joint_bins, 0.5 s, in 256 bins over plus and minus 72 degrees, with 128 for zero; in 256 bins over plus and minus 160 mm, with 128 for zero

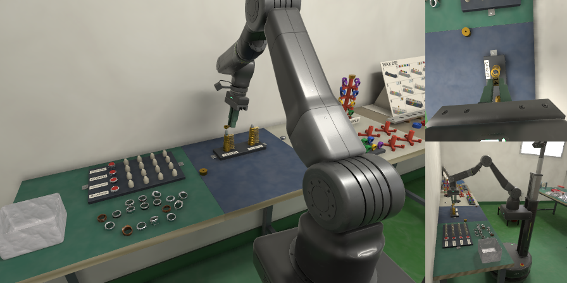R joints -1 55 58 13 69 79, 686 -5 935, -3 21 -98, 99 12 0, 13. Torso joints 485. Base. Camera -219 316 1358, 86 -22 -47, -27 -96 -3

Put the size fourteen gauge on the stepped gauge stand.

128 132 130 128 122 127 0 128 128 128 128
